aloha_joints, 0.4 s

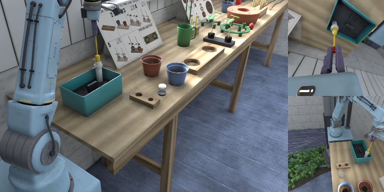R joints -14 23 16 82 -33 91 -127, 521 217 266, -1 0 -100, -77 -64 1, 8. Torso joints 430. Base. Camera -174 -524 626, 68 49 -55, 59 -81 1
[-0.241, 0.399, 0.285, 1.439, -0.578, 1.590, -2.209, 0.11, 0.430, 0.000, 0.000, 0.000]

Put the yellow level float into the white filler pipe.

[-0.234, 0.437, 0.289, 1.580, -0.512, 1.367, -2.105, 0.01, 0.430, 0.000, 0.000, 0.000]
